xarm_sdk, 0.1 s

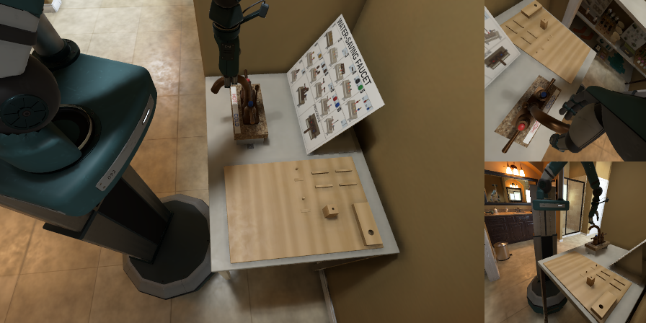R 244 410 266, -13 55 -83, 13 -82 -56, 39, tips 15 20 124, 24 73 126, 6 73 126. Base. Camera 408 -139 772, -10 46 -88, 97 26 2
arm.set_servo_cartesian([244.4, 410.1, 266.2, -145.7, 1.9, 10.5])
arm.set_gripper_position(341)
arm.move_thumb(15.0, 19.6, 124.2)
arm.move_index(24.0, 73.1, 125.5)
arm.move_middle(6.4, 73.2, 125.8)
base.move(0.0, 0.0, 0.0)

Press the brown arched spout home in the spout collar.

arm.set_servo_cartesian([243.1, 408.9, 274.9, -143.9, 0.8, 18.2])
arm.set_gripper_position(186)
arm.move_thumb(15.0, 29.9, 124.2)
arm.move_index(23.9, 63.5, 125.5)
arm.move_middle(6.4, 64.1, 125.7)
